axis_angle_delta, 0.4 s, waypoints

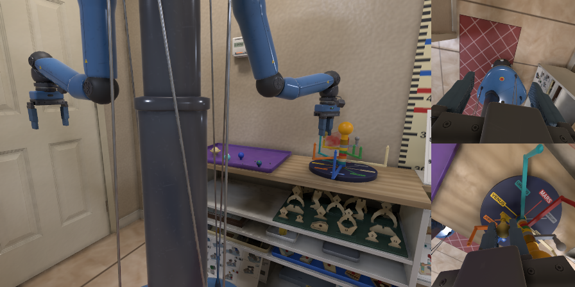R 234 -656 162, 0 0 -100, 15 -99 0, 22. L 279 450 226, 2 3 -100, 76 -65 0, 94. Base. Camera -702 -29 339, 97 -15 -21, -15 -99 -1

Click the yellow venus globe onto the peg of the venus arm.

right position: 0.0 0.1 -0.9; rotation: -0.82 -0.58 0.04 0.3; gripper: 0.0
left rotation: 0.73 0.68 0.09 0.1
base: 0.0 0.0 0.0
